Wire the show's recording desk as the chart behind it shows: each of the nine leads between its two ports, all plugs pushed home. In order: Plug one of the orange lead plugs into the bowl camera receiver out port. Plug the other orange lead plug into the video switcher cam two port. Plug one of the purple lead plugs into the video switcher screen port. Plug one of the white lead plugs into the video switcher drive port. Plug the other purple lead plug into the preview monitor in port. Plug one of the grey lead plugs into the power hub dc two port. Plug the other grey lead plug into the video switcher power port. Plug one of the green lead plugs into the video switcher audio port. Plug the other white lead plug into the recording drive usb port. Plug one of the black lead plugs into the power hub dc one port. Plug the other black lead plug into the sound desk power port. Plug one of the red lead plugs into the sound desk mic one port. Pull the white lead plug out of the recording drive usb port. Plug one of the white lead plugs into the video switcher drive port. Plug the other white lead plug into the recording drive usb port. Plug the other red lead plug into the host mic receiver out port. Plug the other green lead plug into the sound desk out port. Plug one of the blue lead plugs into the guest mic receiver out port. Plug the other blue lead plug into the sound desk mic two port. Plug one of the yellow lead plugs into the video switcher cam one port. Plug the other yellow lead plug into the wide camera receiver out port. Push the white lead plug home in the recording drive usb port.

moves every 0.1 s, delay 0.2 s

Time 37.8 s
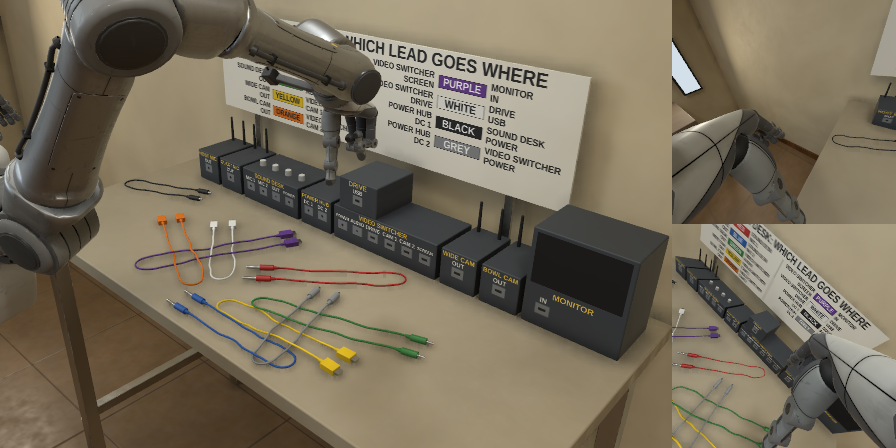C527 R507604501500600500554500584072t509490633i516610635m506547580r490544571e446527413 L317629631542591505513500401104t509510633i525388635m506387635r489387631e225566559

B502493444
B502495457
B501497474
hold
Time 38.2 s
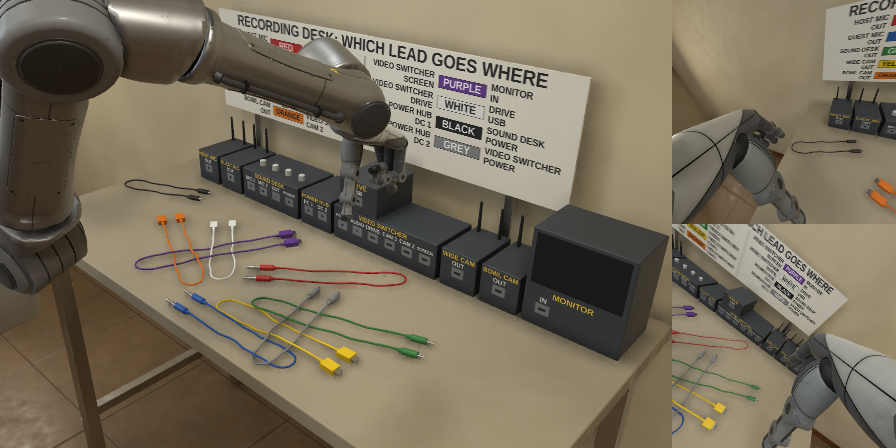C527 R513604473500600500567500574072t509490633i516610635m506547580r490544571e438528396 L347628632542591499496500400104t509510633i525388635m506387635r489387631e245566576

hold
hold
hold
hold
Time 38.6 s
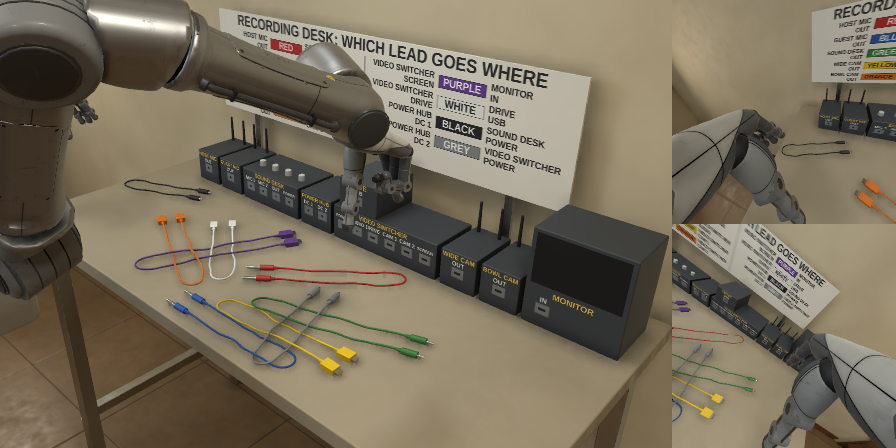C527 R513604470500600500568500573072t509490633i516610635m506547580r490544571e437527394 L350628632542591498494500400104t509510633i525388635m506387635r489387631e247566578

hold
hold
hold
hold
